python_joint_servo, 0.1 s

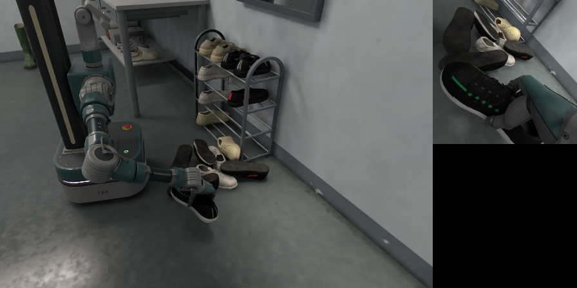R joints 10 79 -35 90 108 -46 -50, 422 -396 141, -13 1 -99, 73 67 -9, 64, tips 32 1 125, 21 83 128, 2 78 126, -14 73 123, -29 68 111. Torso joints 52. Base. Camera 274 -1282 1057, 20 80 -57, 97 -22 2
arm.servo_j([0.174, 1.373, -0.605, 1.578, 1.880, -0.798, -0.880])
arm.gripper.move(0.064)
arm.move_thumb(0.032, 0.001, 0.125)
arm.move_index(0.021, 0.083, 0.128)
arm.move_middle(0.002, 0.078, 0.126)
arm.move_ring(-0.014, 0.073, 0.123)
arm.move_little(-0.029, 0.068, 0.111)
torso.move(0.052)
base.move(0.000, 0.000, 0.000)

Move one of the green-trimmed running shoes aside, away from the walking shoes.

arm.servo_j([0.410, 1.273, -0.640, 1.460, 1.647, -1.036, -0.544])
arm.gripper.move(0.049)
arm.move_thumb(0.023, 0.049, 0.118)
arm.move_index(0.022, 0.067, 0.127)
arm.move_middle(0.003, 0.066, 0.123)
arm.move_ring(-0.013, 0.062, 0.121)
arm.move_little(-0.025, 0.063, 0.110)
